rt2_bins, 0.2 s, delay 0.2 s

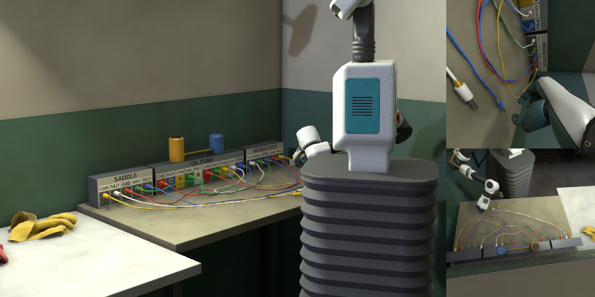R 217 -503 889, -40 -54 -74, 80 -60 0, 12, tips 15 28 124, 15 66 125, 6 44 74, -9 41 66, -21 39 60. Base. Camera -134 1804 1442, 29 -94 -20, -96 -29 -1

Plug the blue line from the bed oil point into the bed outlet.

0 128 128 128 128 128 128 222 128 128 128 128 128 128 128 128 128 128 128 128 128 128 128 128 128 128
